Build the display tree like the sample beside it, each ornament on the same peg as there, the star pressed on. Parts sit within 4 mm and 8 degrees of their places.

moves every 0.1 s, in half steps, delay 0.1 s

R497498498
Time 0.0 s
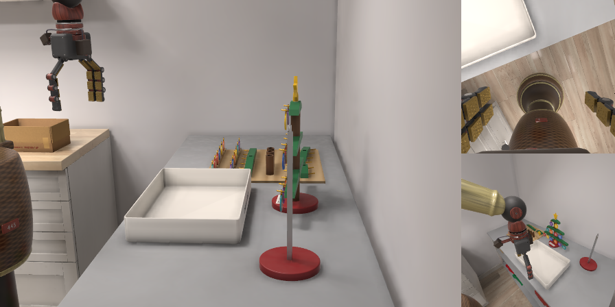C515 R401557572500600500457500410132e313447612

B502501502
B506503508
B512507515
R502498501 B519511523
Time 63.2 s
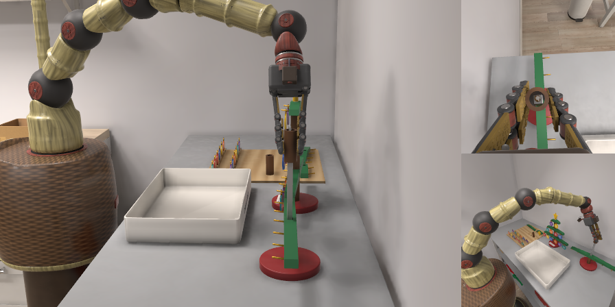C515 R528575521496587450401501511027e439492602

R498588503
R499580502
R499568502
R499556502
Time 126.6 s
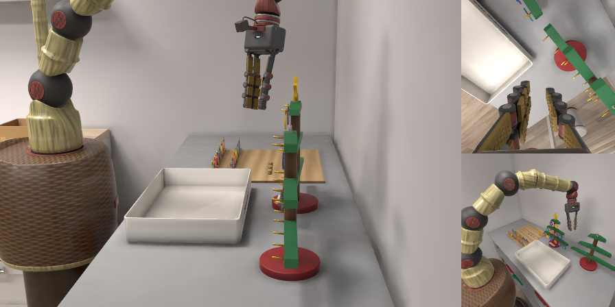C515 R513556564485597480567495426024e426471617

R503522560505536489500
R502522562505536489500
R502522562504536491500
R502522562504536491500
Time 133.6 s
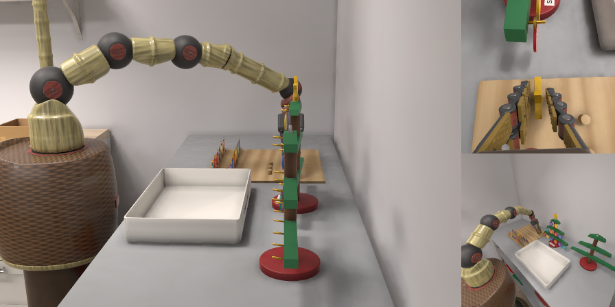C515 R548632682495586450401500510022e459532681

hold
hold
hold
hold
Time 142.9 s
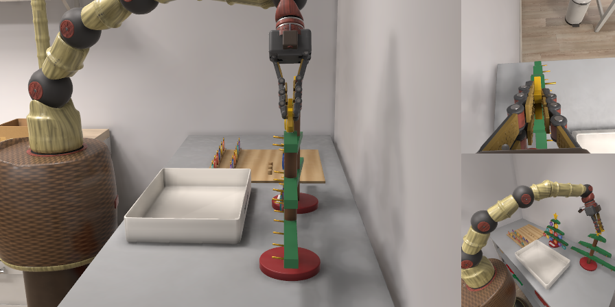C515 R528554522494586449401500511009e437488604

hold
hold
hold
hold
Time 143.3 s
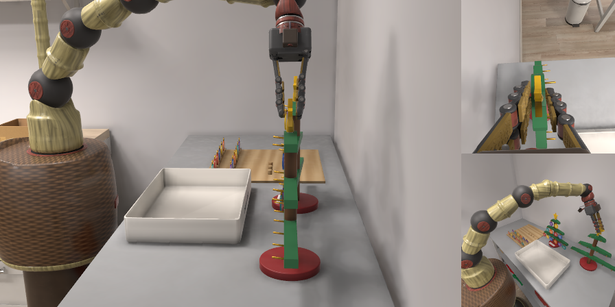C515 R529553523495586449401500511025e437487605

hold
hold
hold
R497488508
R497478515498500499532
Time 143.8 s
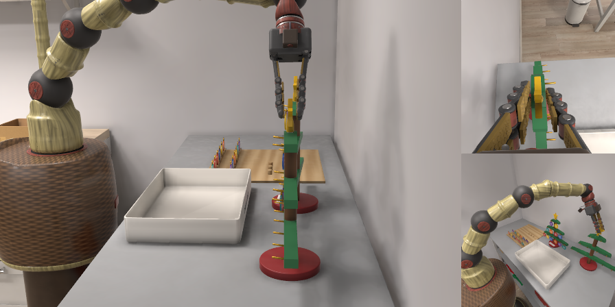C515 R528553522495586450401500511024e437488604

R499460523
R497448534500500500500
R493450546500498500500
R487468559502494501500
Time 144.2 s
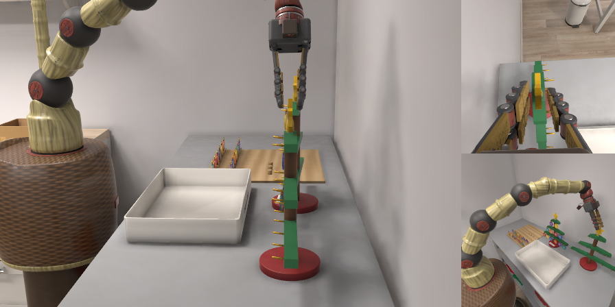C515 R529547527495586449401501511031e436485607

R478484577502488501500
R471494591503484499500
R463498605504480501500
R461500609503480502500
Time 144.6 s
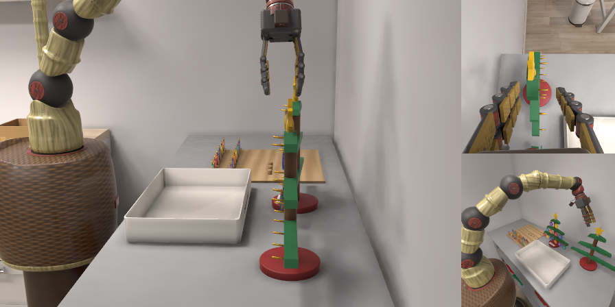C515 R525543541499586449400501504056e428474616

R463500610503480502500
R466504609506480502500
R466502609506480502500
R464502608505480503500
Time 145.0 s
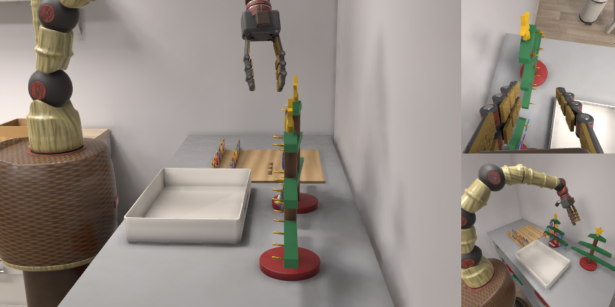C515 R518544564506587451401500488056e414464627

R463500610503480502500
R463500610506480502500
R463500610506480502500
R464500608506480502500
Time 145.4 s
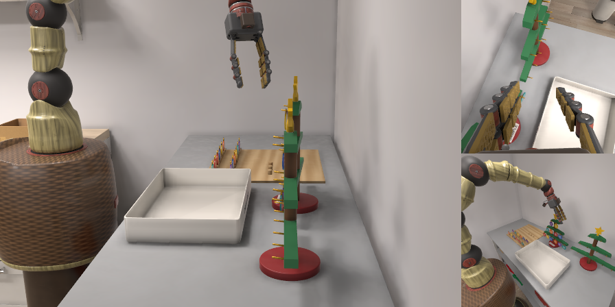C515 R510545587512588455404499473056e401457636

R464502608504480501500
R464500608504480501500
R464502608505480503500
R466500605505480503500
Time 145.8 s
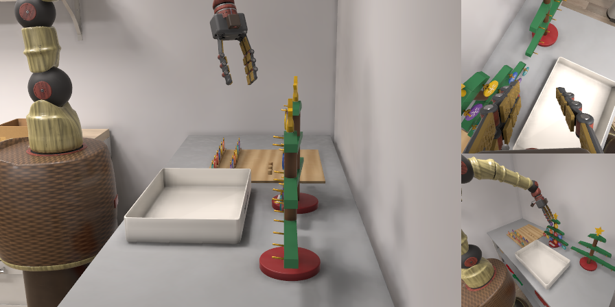C515 R503546610518589459409500459056e389454642

R469502597506482502500
R472500585506484502500
R477500567503486502500
R483498551503490502500
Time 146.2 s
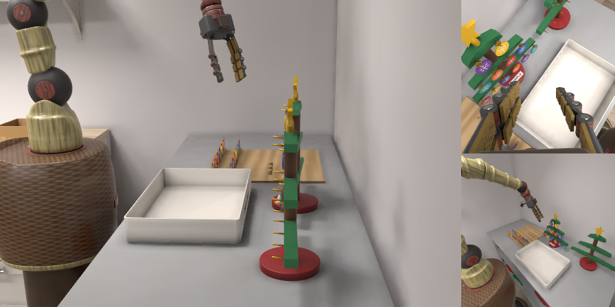C515 R496547631522590464415500447056e381452646

R488498535504494501500
R494498520503496499500
R496498507
hold
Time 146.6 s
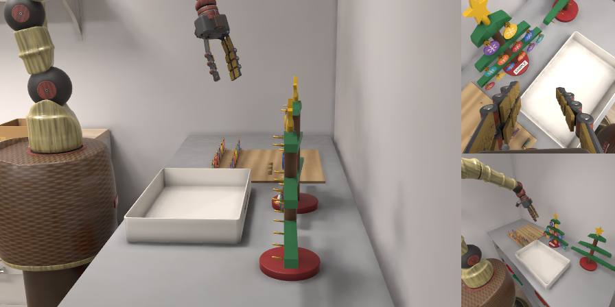C515 R493547640524591466418500442056e378451647

hold
hold
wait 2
R499498494
hold
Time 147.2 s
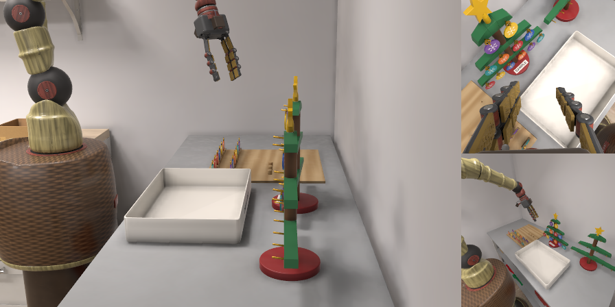C515 R493547640524591466418500442056e378451647

hold
R498496496
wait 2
B498496503
B493486508
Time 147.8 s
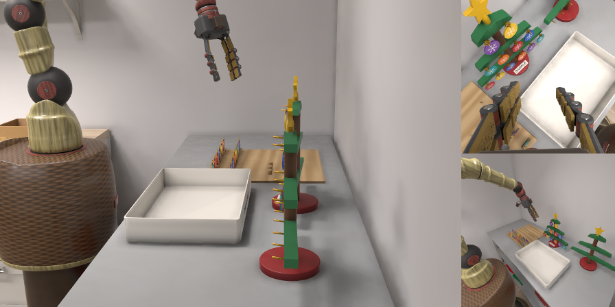C515 R494547639524591466418500442056e378451646

B487474515
B482464521
B480459525
B479458525
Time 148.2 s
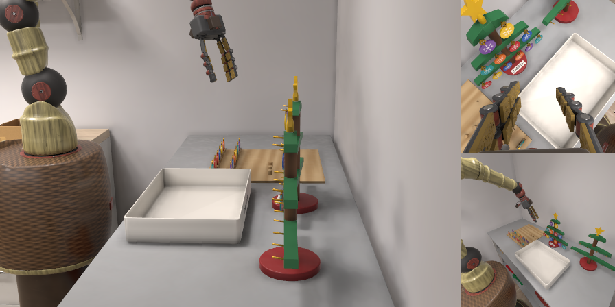C515 R490547635525591467421500439056e373451637

B481462522
B485470517
B491482511
hold
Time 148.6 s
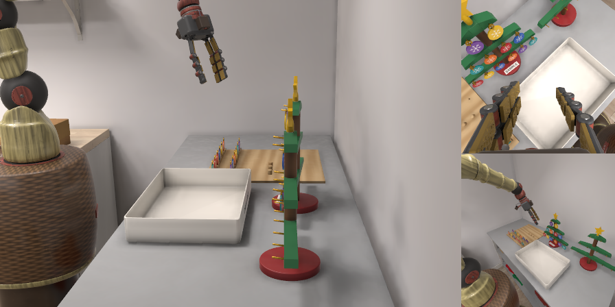C515 R483547627528591469425500434056e368451623

hold
hold
hold
hold
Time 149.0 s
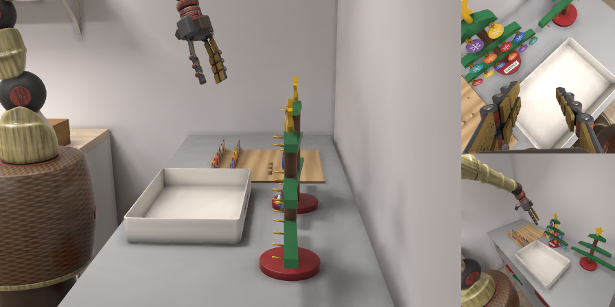C515 R483547628528591469425500433056e367451621

hold
hold
hold
R498498499
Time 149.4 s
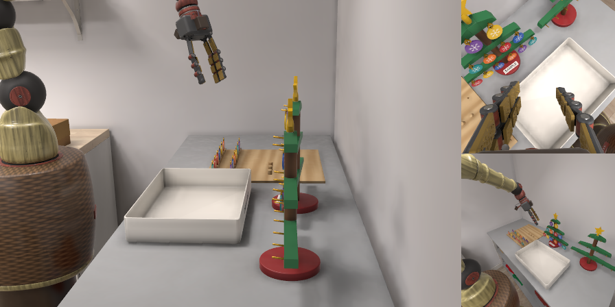C515 R482547627528591469425500434056e367451621

R498500496
R498508496e506512502
R498518496e506524502
R497528498e506534502
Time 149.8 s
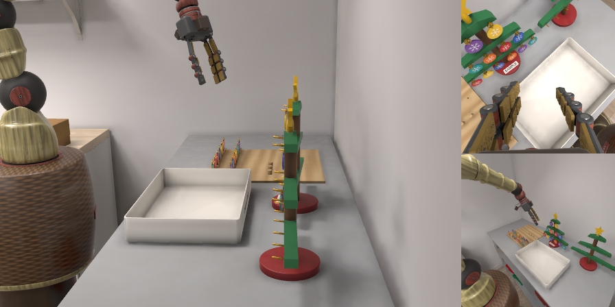C515 R483548627528591469425500433056e367452621

R497534498e506540502
R497542498e506544502
R498550496e511546502
R499548497e511544502
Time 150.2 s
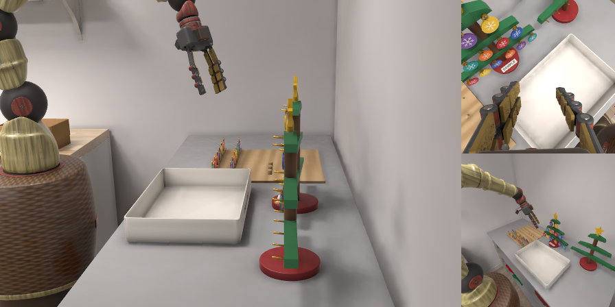C515 R482556627528591469425500433056e367460621

R499540497e508542503
R497536498e504542501
R497538498e504542501
R497538498e506542502
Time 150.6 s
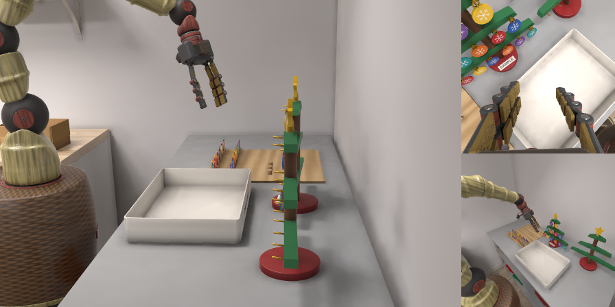C515 R482566627528591469425500433056e367469621

R499538497e506542502
R499536497e506542502
R498536496e506542502
R498534496e504542501
